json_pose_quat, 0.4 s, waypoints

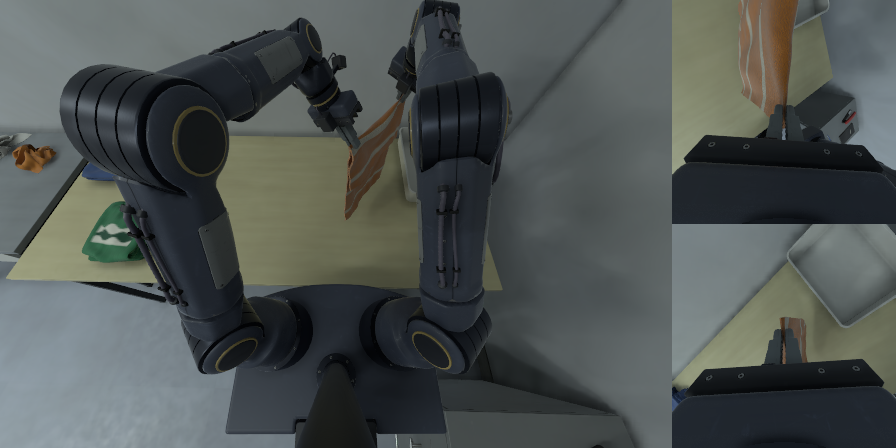R 669 -193 413, 44 -3 -90, -56 -79 -25, 4. L 479 -44 414, -8 -50 -86, -51 -72 47, 4. Base. Head 0 62. Camera 38 0 813, 47 0 -88, 0 -100 0
{"right": {"position": [0.669, -0.193, 0.413], "rotation": [0.062, -0.921, 0.316, -0.220], "gripper": 0.004}, "left": {"position": [0.479, -0.044, 0.414], "rotation": [0.261, 0.927, -0.266, 0.030], "gripper": 0.004}, "base": [0.000, 0.000, 0.000], "head": [-0.001, 1.080]}

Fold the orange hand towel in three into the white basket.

{"right": {"position": [0.677, -0.199, 0.429], "rotation": [0.097, -0.938, 0.249, -0.223]}, "left": {"position": [0.470, -0.079, 0.429], "rotation": [0.289, 0.937, -0.190, 0.049]}}
